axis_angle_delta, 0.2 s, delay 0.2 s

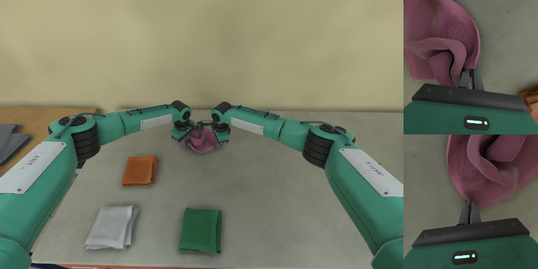R 714 -82 815, 6 1 -100, 97 24 6, 4. L 721 79 815, 4 -4 -100, -77 64 -5, 8. Base. Head 0 46. Camera 137 0 1482, 69 0 -72, 0 -100 0

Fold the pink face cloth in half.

right position: -0.1 -0.1 0.8; rotation: -0.01 0.63 -0.77 1.0; gripper: 0.2
left position: -0.2 0.3 0.9; rotation: 0.00 0.05 1.00 2.9; gripper: 0.4
base: 0.0 0.0 0.0
